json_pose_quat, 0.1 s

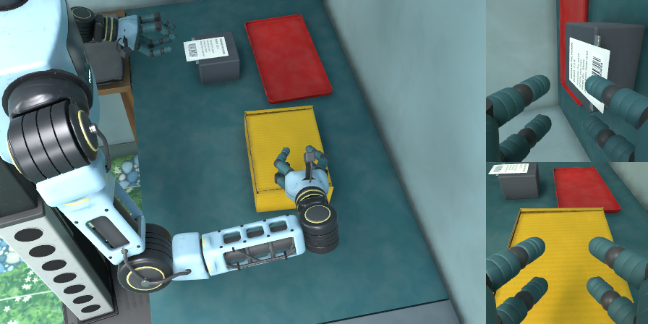R 475 -163 159, 21 90 -37, 98 -22 1, 32, tips 19 -24 131, 19 24 131, -19 24 131, -19 -24 131. L 303 317 134, 93 -14 -33, -33 5 -94, 26, tips 18 21 131, 19 -21 131, -19 -21 131, -19 21 131. Base. Camera 188 -693 1022, 17 54 -83, 95 -31 -1
{"right": {"position": [0.475, -0.163, 0.159], "rotation": [0.347, -0.645, -0.520, -0.439], "gripper": 0.032, "thumb": [0.019, -0.024, 0.131], "index": [0.019, 0.024, 0.131], "middle": [-0.019, 0.024, 0.131], "ring": [-0.019, -0.024, 0.131]}, "left": {"position": [0.303, 0.317, 0.134], "rotation": [0.377, -0.534, 0.618, -0.437], "gripper": 0.026, "thumb": [0.018, 0.021, 0.131], "index": [0.019, -0.021, 0.131], "middle": [-0.019, -0.021, 0.131], "ring": [-0.019, 0.021, 0.131]}, "base": [0.000, 0.000, 0.000]}

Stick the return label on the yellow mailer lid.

{"right": {"position": [0.479, -0.165, 0.157], "rotation": [0.349, -0.646, -0.518, -0.438], "middle": [-0.019, 0.025, 0.131]}, "left": {"position": [0.307, 0.315, 0.133], "rotation": [0.377, -0.534, 0.619, -0.436]}, "base": [-0.015, 0.001, 0.023]}
